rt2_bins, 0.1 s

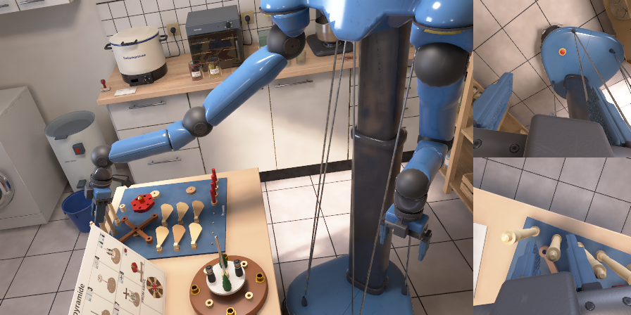R 661 -617 154, 38 -13 -92, -32 -95 0, 34. L 220 235 126, 0 0 -100, 0 -100 0, 94. Base. Camera 1005 470 1008, -56 -60 -57, -65 75 -14

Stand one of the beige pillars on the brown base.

0 128 128 128 128 128 128 247 128 128 128 128 128 128 0 128 128 128
